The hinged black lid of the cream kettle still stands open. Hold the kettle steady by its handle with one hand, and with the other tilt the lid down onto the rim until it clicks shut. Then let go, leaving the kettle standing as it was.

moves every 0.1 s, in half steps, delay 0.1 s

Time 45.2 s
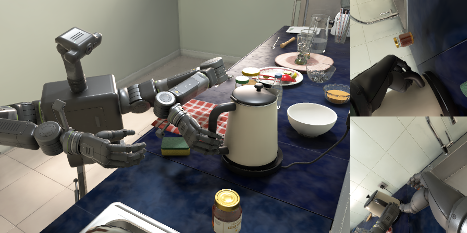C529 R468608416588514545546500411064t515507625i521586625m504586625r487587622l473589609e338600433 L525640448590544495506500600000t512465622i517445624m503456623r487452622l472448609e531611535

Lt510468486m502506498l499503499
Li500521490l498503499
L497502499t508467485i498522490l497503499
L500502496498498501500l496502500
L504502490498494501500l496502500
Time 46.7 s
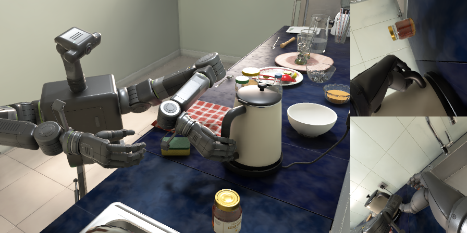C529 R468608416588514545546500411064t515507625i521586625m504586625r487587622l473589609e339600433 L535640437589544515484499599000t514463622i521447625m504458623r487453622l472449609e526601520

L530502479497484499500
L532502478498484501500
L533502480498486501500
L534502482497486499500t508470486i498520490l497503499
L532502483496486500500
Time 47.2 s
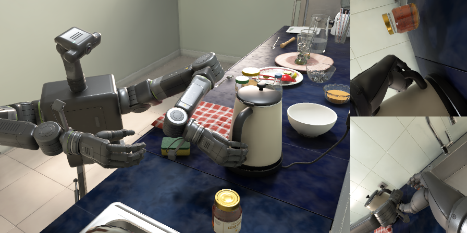C529 R468608416588514545546500411064t515507625i521586625m504586625r487587622l473589609e338600433 L543640431585544528469499595000t515462622i521448624m504458623r487453622l472450609e523599512

L530502483497488499500
L524502486497490499500
L516502491497494499500t506472487i498519491m501505497
L509502496
L506502500m501506496l498503499
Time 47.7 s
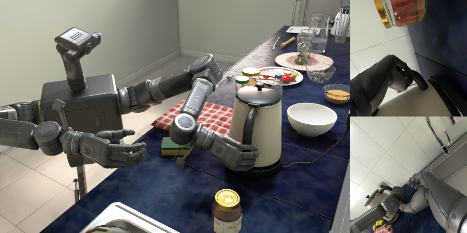C529 R468608416588514545546500411064t515507625i521586625m504586625r487587622l473589609e338600433 L548640428583544535461499592000t516461622i521449624m505458623r487453622l472450609e521599507

L503502501497500499500
hold
hold
L498502501498502501500
L496502502498504501500
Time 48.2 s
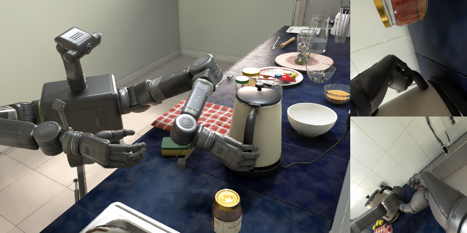C529 R468608416588514545546500411064t515507625i521586625m504586625r487587622l473589609e338600433 L549640428583543535461499592000t515461622i521449624m504459623r487453622l471451609e521599507

L492500506497510499500
L485500506497514499500
L482500508497514499500
L482500508497514499500t506474488l499503500
L482502509498514501500
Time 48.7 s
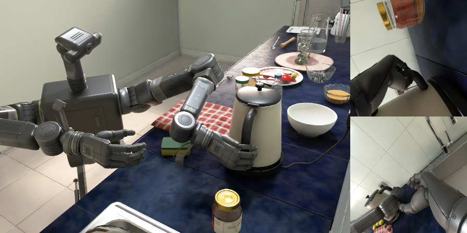C529 R468608416588514545546500411064t515507625i521586625m504586625r487587622l473589609e338600433 L546640429585544528469499595000t515460622i521448624m504459623r487453622l471451609e523600511

L482502509498516501500
L483502511497516499500t505474488l501504499
L485502511497514499500
L489502509497512499500
L492502506
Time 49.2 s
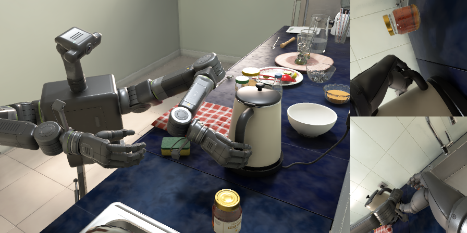C529 R468608416588514545546500411064t515507625i521586625m504586625r487587622l473589609e338600433 L543640430588544518480499598000t516460622i521448624m504459622r487453622l471451609e525601517

L495502504497504499500m501506496l502504498
hold
hold
Lt502487495i499510496m500503498l501501500
Lt499500500i500501500m499500500l499499501
Lt500501500i500499500m500499500r500499500l499498500
